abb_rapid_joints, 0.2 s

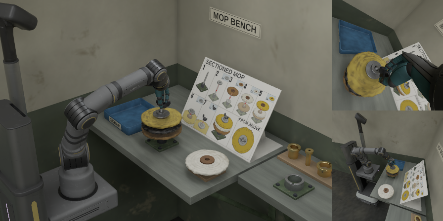R joints -68 -32 -65 97 -8 66 -37, 425 -55 199, 1 0 -100, 81 59 0, 17, tips 13 22 104, 18 51 105, 3 53 105. Torso joints 408. Base. Camera -678 -1549 1180, 53 70 -48, 80 -61 -2
MoveAbsJ [-67.7,-31.9,-64.6,97.1,-7.9,65.9,-36.6], vmax, fine, tool0;
g_MoveTo 17.1;
Set_thumb [12.7,22.3,104.4];
Set_index [18.0,50.9,105.2];
Set_middle [2.9,53.1,105.2];
Set_torso [408.5];
Set_base [0.0,0.0,0.0];

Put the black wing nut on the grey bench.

MoveAbsJ [-61.0,-37.5,-65.0,99.3,-11.0,67.5,-40.2], vmax, fine, tool0;
g_MoveTo 2.0;
Set_thumb [13.7,38.2,99.4];
Set_index [16.9,41.4,102.1];
Set_middle [3.9,47.6,103.2];
Set_base [0.1,0.1,0.0];
